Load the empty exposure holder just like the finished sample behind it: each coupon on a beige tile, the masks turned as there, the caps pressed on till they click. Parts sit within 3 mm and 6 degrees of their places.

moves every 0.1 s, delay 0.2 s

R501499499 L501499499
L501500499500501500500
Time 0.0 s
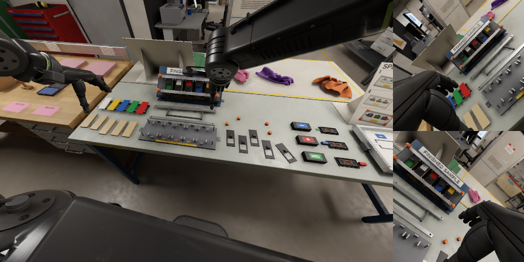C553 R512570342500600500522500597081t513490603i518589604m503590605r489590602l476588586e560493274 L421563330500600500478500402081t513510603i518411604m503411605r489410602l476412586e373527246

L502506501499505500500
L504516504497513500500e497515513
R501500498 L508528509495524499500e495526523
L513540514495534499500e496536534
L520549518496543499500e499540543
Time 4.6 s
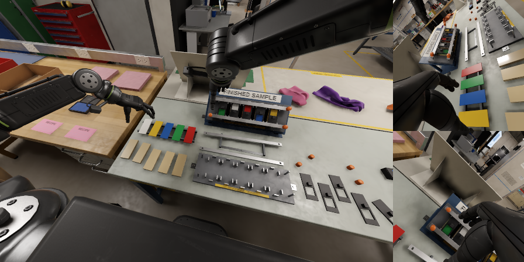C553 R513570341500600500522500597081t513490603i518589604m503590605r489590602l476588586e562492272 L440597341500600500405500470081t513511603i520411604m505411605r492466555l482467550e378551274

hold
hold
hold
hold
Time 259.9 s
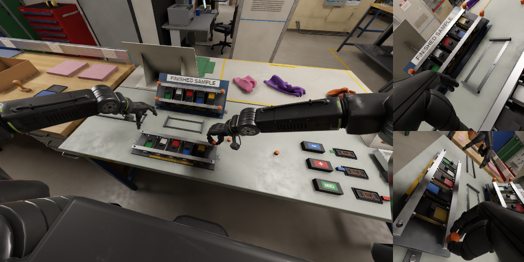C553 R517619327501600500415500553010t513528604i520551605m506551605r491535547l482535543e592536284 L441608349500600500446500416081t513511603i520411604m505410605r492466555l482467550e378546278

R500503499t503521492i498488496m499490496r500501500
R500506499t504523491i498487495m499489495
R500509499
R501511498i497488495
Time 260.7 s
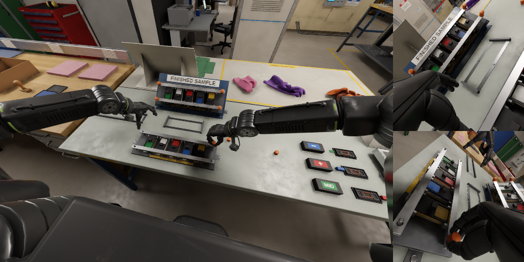C553 R517621328500600501415500553009t513527604i520549605m505549604r491536547l482535543e592538285 L441608350500600500446500416081t513511603i520411604m505410605r492466555l482467550e378546278

R501499498
R501497498
hold
R501498498
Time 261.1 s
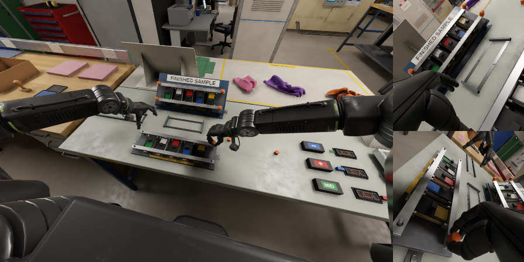C553 R517620328500600500415500553009t512528604i520550605m505550604r491536547l482535543e592538285 L441608350500600500446500416081t513511603i520411604m505410605r492466555l482467550e378546278

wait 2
Rt502518494i498491497m500492497 Lt500497501i500507502m500503500
Rt501506498i499497499m500497499 Lt500492501i500513501m500509500
R501500498t500499500i500501500m500501500 Lt500489501i500515501m500512500
Rt500499500i500501500 L502499498t500488500i500512500m500512500
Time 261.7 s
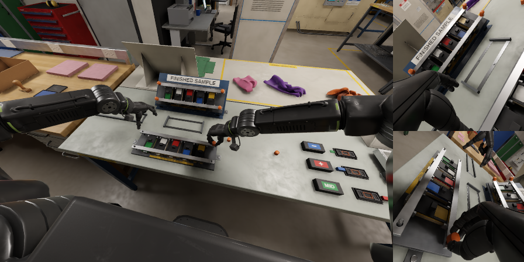C553 R517620327500600500415500553010t512528604i520550605m505550605r491536547l482535543e592537284 L441608349500600500446500416081t513509604i520414605m505412605r492466555l482467550e378546277

Rt500498500i500501500m500502500 L509500498t500489500i500511500m500512500
Rt500498500i500502500m500502500 L520501497500499500500t500488500i500512500m500512500
R500500499t500494500i500505500m500506500r500499501l500499501 L537503495500497500500t500486500i500510500m500512500
R501498499t500493500i500509500m500510500r500499504l500499503 L553505494500496500500i500505500m500507500
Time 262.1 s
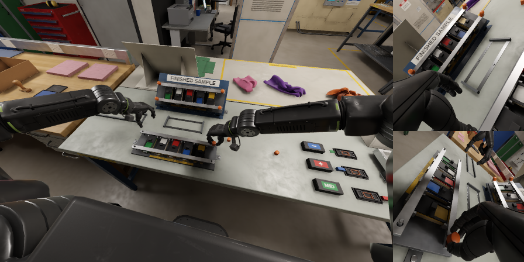C553 R517620327501600500415500553015t512525605i520552606m505553605r491536547l482535543e593538284 L442608349500600500446500416053t513495604i520431605m505427605r492466555l482467550e378546279

R502490499i500507500m500507500r500499503e499491499 L567506492501495500500t500496500i500503500m500505500
R507481498m500503500l501498503 L577507491501494500500t500497500i500501500m500504500
R525476496500498500500r500498503l501498503 L582507490501494499500i500503500m500502500
R546476494500497500500 L585507489501493499500t500499500i501500500m500501500e563501559
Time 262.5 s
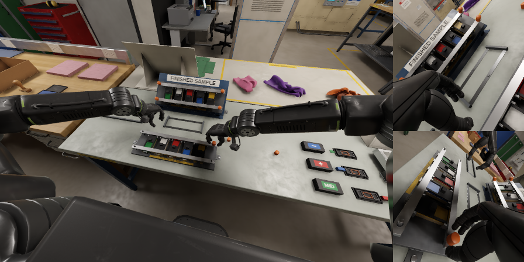C553 R517619327501600500415500553029t512519605i520560606m505561605r492535551l482534546e593535284 L458610348499600500450499413033t513484605i520439605m505437605r492466555l482467550e387544292

R568481493500495501500r500499503 L586507489501493499500t500499500e568501555
R582486491500494501500l500500501 L586507489500493499500i500499500e577504550
R591492491500493501500 L586508489500493499500e581507543
R594497490500493500500r500501501 L585508489500493499500e584510535
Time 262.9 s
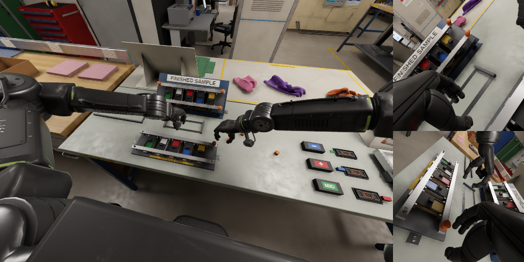C553 R531612326501600501414500551030t512518604i520561606m505561605r492533554l482532549e606535272 L485613345499600500457500410030t513482605i520440605m505439605r492466555l482467550e408544310

R595500490499493500500l500501501 L585508489501493499500e586513527
R594504490499493500500r500501501 L583508489501493499500e587514519
R590510490499493500500e515517471 L578509490501494499500e582516510
R582518491500494500500e512519474 L571509491501495499500e574516503
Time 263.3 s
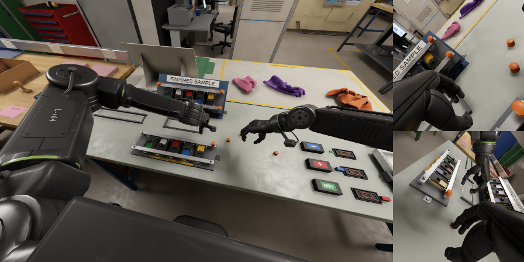C553 R560611324500600501410500544030t512518604i520561606m505561605r492534555l482532550e618543254 L511616343499600500464500407030t513482605i520440605m505439605r492466555l482467550e434548320

R561523493500496499500 L555510493500496499500e558514499
R539526495 L539510495500497499500
R519520496 L521507497
R507511498500499499500
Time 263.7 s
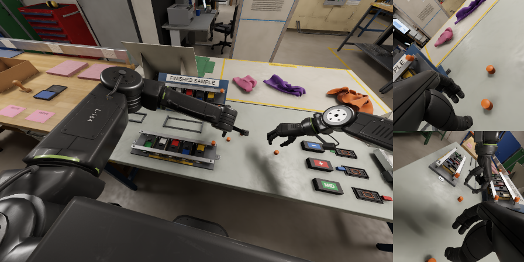C553 R584615322499600501408499539030t512518604i520561606m505561605r492534555l482533550e621548247 L533618340500600500469500405030t513482605i520440605m505439605r492466555l482467550e454551321

hold
hold
hold
hold
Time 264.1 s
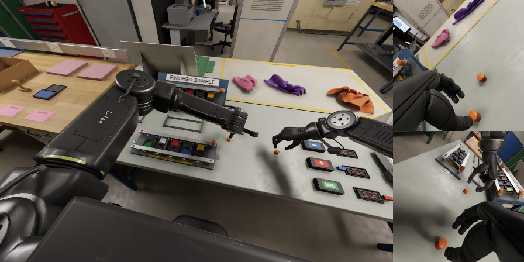C553 R587619321500600500407500538030t512518604i520561606m505561605r492534555l482533550e621549247 L537619340500600500470500405030t513482605i520440605m505439605r492466555l482467550e457551321

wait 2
R497498500 L497500500
hold
L497500500
hold
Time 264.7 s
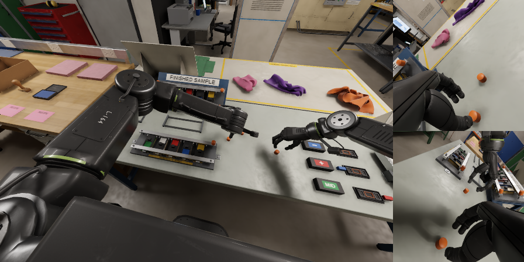C553 R587619322500600500407500538030t512518604i520561606m505561605r492534555l482533550e621549247 L537619340500600500470500405030t513482605i520440605m505439605r492466555l482467550e456551321

hold
hold
Re498496505 L498506498500499500500
L498513497
L498519496
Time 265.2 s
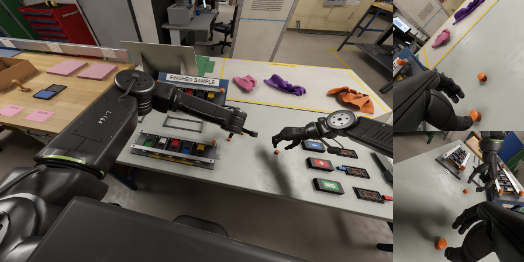C553 R587619322500600500407500538030t512518604i520561606m505561605r492534555l482533550e621549247 L536619340500600500470500405030t513482605i520440605m505439605r492466555l482467550e456552321

L498521497
L499518498501500500500
L499514499
L499508499
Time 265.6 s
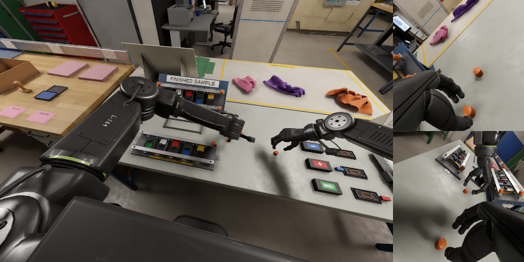C553 R587621322500600500407500538030t512518604i520561606m505561605r492534555l482533550e621549247 L536627339500600500471500404030t513482605i520440605m505439605r492466555l482467550e457556320

hold
hold
hold
hold
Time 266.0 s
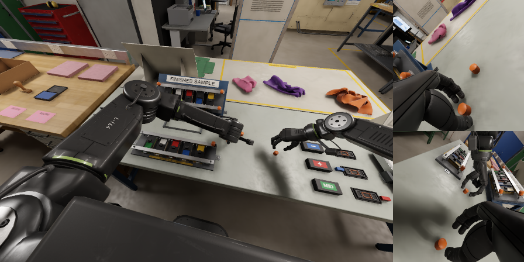C553 R587621322500600500407500538030t512518604i520561606m505561605r492534555l482533550e621549247 L536630339500600501471501404030t513482605i520440605m505439605r492466555l482467550e458558320

Lt500495500i500505500m500505500
L498499500
Lt500495500i500505500m500505500
Lt500495500i500505500m500505500
Li500505500m500505500
Lt500495500i500506500m500505500
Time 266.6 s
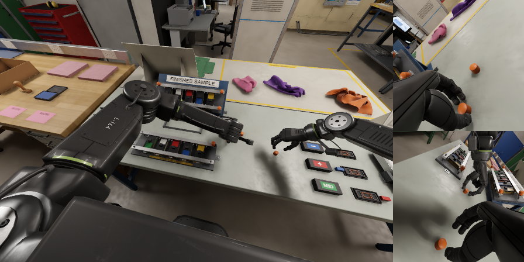C553 R587621322500600500407500538030t512518604i520561606m505561605r492534555l482533550e621549247 L536630339500600501471501404020t513477605i520445605m505444605r492466555l482467550e458558320

Lt500495500i500506500m500506500
Lt500499499i500501499m500501499
Lt500493497i499503498m500503498
L498498499t501487496i499505498m500505497r500500498l501500498
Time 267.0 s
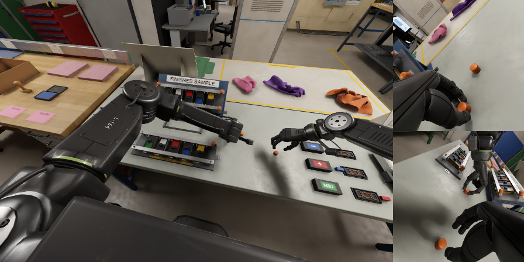C553 R587621322500600500407500538030t512518604i520561606m505561605r492534555l482533550e621549247 L536630340500600501471501404013t513474605i520450606m505449606r492466555l482467550e458558320

L497490499t501484495i499507498m500507497
L493479499r500500497
L475470500500502500500i498508497l501500498e473477505
L454467502500504500500r500500498e452472505
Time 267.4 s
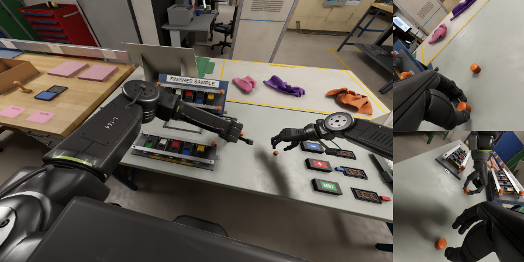C553 R587621322500600500407500538030t512518604i520561606m505561605r492534555l482533550e621549247 L536629339500600501471501404011t513473604i520449605m506449605r492466554l482467548e457558320

L432472503500507500500r500500498l500500498e430474501
L417479504499508500500e416477493
L409488504499509501500t502486495m499507497r499500498l500500498
L405494504499509501500
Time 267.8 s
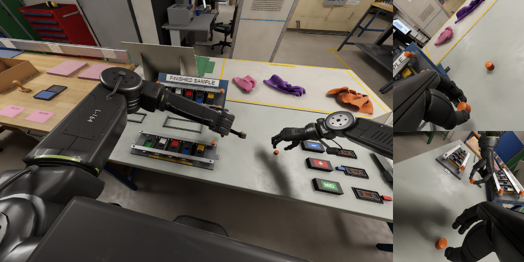C553 R587620322500600500407500538030t512518604i520561606m505561605r492534555l482533550e621549247 L521618340500600501466501406011t513473604i520450605m506449605r492466551l483467546e437548321

L405497504499509501500r500500498l500499498
L405498504499509500500e409492453
L404498504499509500500
L404499503499509500500r500499499l500499499
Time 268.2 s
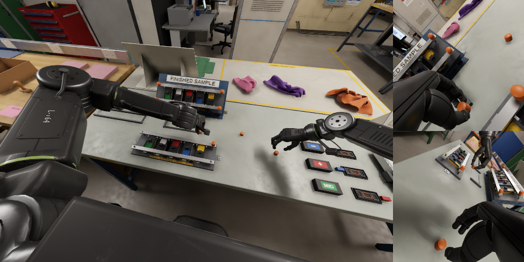C553 R587621322500600500407500538030t512518604i520561606m505561605r492534555l482533550e621549247 L497617342500600501458501409010t513473604i520450605m505449605r492467549l482467544e415546315

L405499503500509500500
L406499504500509500500
L410499504500508500500
L416499504500507500500r499499499
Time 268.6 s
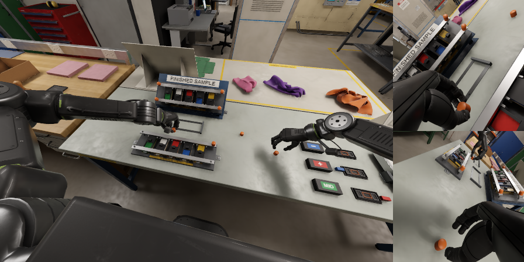C553 R587621322500600500407500538030t512518604i520561606m505561605r492534555l482533550e622549247 L463616344500600500448500415010t513473604i520450605m505449605r492466548l482465543e385545290

L432499503500506500500
L449499502500505500500
L470499501
L485499500
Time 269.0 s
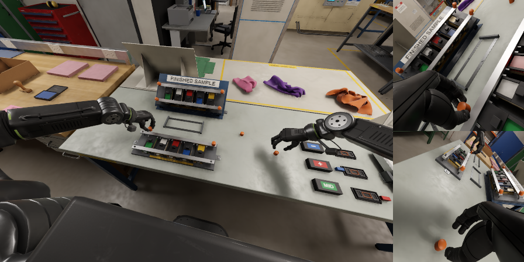C553 R588621322500600500407500538030t512518604i520561606m505561605r492534555l482533550e622550248 L438616346501600500442500419010t513473604i520450605m505449605r491465547l482465543e375549273

hold
L498499499
hold
hold
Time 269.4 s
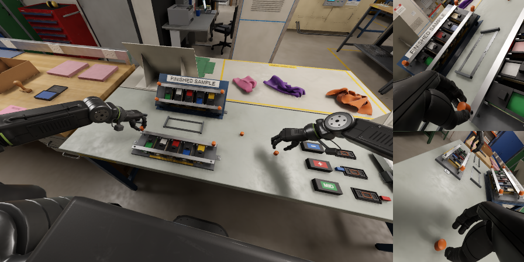C553 R588621322500600500407500538030t512518604i520561606m505561605r492534555l482533550e622550248 L432616346501600500440500420010t513473604i520450605m505449605r491465547l482465543e374550271

L498499489
L496500478501500501500
L492500460
L489500448
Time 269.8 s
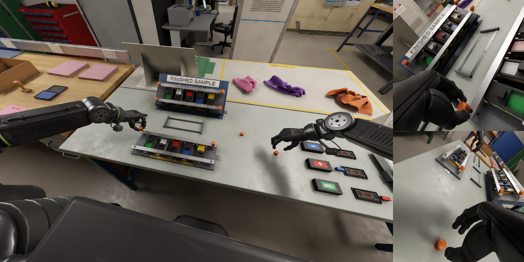C553 R588621322500600500407500538030t512518604i520561606m505561605r492534555l482533550e622549247 L432616343500600500440500420010t513473604i520450605m505449605r491465547l482465543e374550268

L489500447
L491499456
L495500472499501500500
L498500485
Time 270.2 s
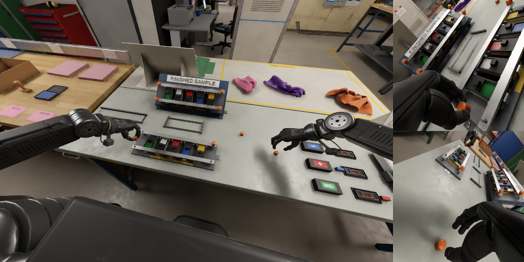C553 R588621322500600500407500538030t512518604i520561606m505561605r492534555l482533550e622550248 L428616329500600501440501420010t513473604i520450605m505449605r491465547l482465543e370555252

hold
hold
hold
hold
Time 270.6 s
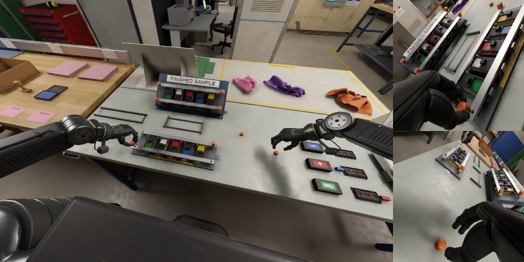C553 R588621322500600500407500538030t512518604i520561606m505561605r492534555l482533550e622550248 L428616325500600500440500420010t513473604i520450605m505449605r491465547l482465543e370555248

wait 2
L501500499
hold
Lt500486495r500499500
hold
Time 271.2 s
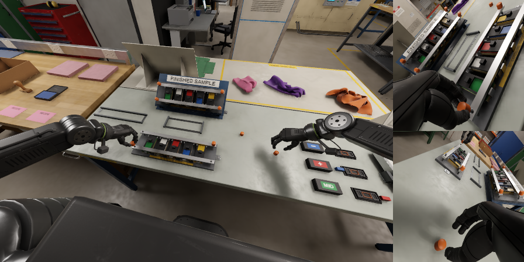C553 R588621322500600500407500538030t512518604i520561606m505561605r492534555l482533550e622550248 L428616325500600500440500420010t513473604i520450605m505449605r491465547l482465543e370555249

hold
L499502499
L499506499
L499508499
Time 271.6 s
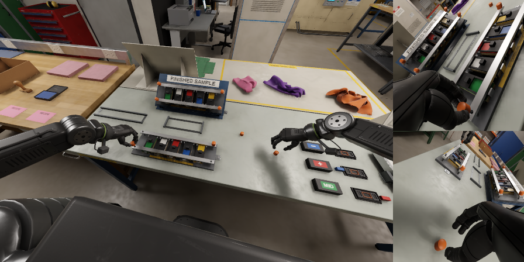C553 R588621322500600500407500538030t512518604i520561606m505561605r492534555l482533550e622550248 L428616325500600500440500420010t512473604i520450605m505449605r491464547l482465543e370555249

L500508499
L500505499
L500503499
hold
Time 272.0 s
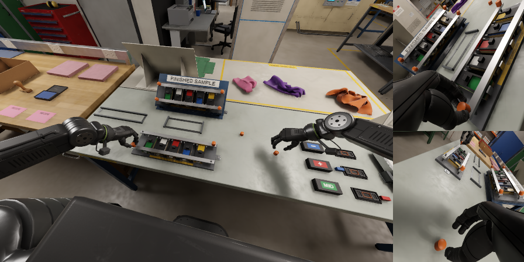C553 R588621322500600500407500538030t512518604i520561606m505561605r492534555l482533550e622550248 L428619325500600500440500420010t512473604i520450605m505449605r491464547l482465543e370555250

hold
Lt502486496
hold
Lt502484495i499509497m500508497
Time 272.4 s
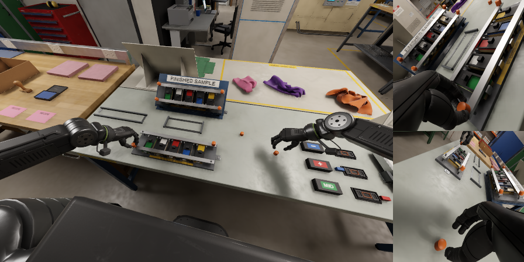C553 R588621322500600500407500538030t512518604i520561606m505561605r492534555l482533550e622550248 L428619325500600500440500420010t512473604i520450605m505449605r491464547l482465543e370555250

L500502498t503479492i498511496m500510496
L500506498t503478491i498512496m500511495
L500509499t503478491m499512495
L500511499i498513495
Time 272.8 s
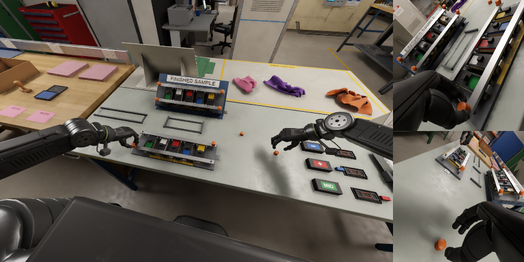C553 R588621322500600500407500538030t512518604i520561606m505561605r492534555l482533550e622550248 L428620325500600500440500420010t513472604i520450605m505449605r491464547l482465543e370555250

L500510498t503478491
L499509499
L499505499
L499501499i497509496m501511495
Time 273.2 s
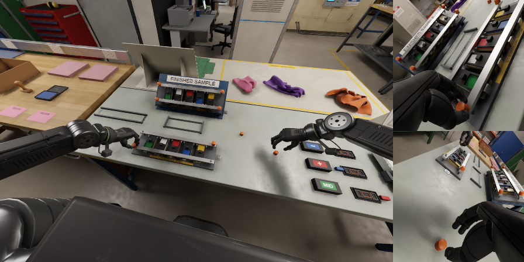C553 R588621322500600501407500538030t512518604i520561606m505561605r492534555l482533550e621550249 L428621326500600501439501420008t512472604i521452605m504450605r491464547l482465543e370555252

L499499499
L499497499
L499497498
hold
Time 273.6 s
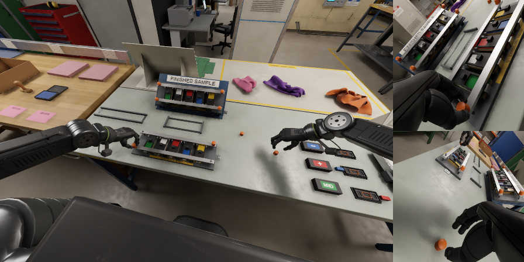C553 R588621322500600500407500538030t512518604i520561606m505561605r492534555l482533550e622550248 L428621325500600500439500420010t512473604i520451605m506450605r491464547l482465543e370554251

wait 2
Lt501488496i499506498m499506497
L500499499t500501500i500501500m500501500
Li500499500m500499500
Lt500502500i499499500m501499500
Lt500502500i499498500m500498500
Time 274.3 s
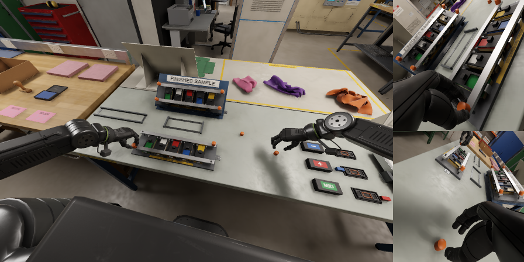C553 R588621322500600500407500538030t512518604i520561606m505561605r492534555l482533550e622550248 L428620325500600500440500420013t512474604i521449605m505447606r491464547l482465543e370554250

Lt500503500i500498500m500498500
Lt500507500i500491499m500492499r500500501l500500502
L500498499r500502505l500501503
L501492499500499500500i499494500m500495500r500501504l500501505
L503486500500498500500
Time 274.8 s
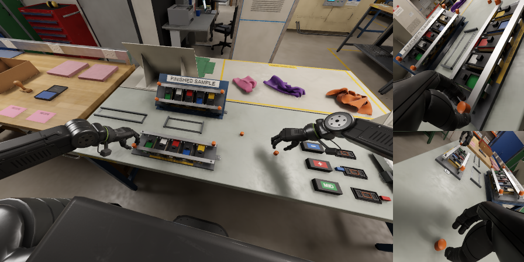C553 R588621322500600500407500538030t512518604i520561606m505561605r492534555l482533550e622550248 L428620325500600500440500420026t512480604i521442605m506441605r491465549l482466544e370554250

L511485505500492500500r500500502
L522488510500485500500l500500501
L532494517500477500500r500500502l500500501
L539499521501473500500r500500502
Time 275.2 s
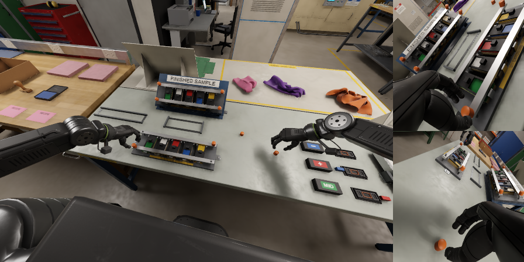C553 R588621322500600500407500538030t512518604i520561606m505561605r492534555l482533550e622550248 L430617326500600500443500418029t512482604i520440605m506439605r491465552l481466548e370554250

L535506519501476499500l501500501
L527511514502482499500
L515515506r500500501
L507516502l500501501
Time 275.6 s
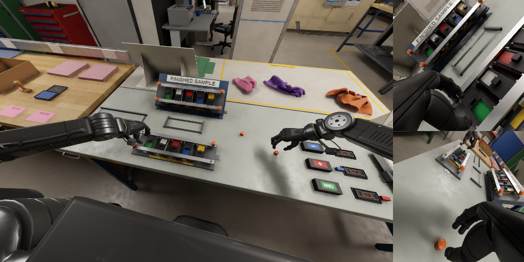C553 R587621322500600500407500538030t512518604i520561606m505561605r492534555l482533550e621550248 L441618332499600499468499405030t512482604i520440605m506439605r491466554l482466549e374551270

L502513499r500501501
L500510498
L499505497
L499503496
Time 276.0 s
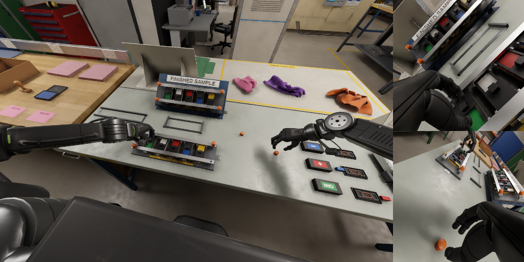C553 R588621322500600500407500538030t512518604i520561606m505561605r492534555l482533550e622549248 L443622333500600500472500404030t512482604i520440605m506439605r491466555l482467550e376550274

L498501495
L498500495
hold
hold
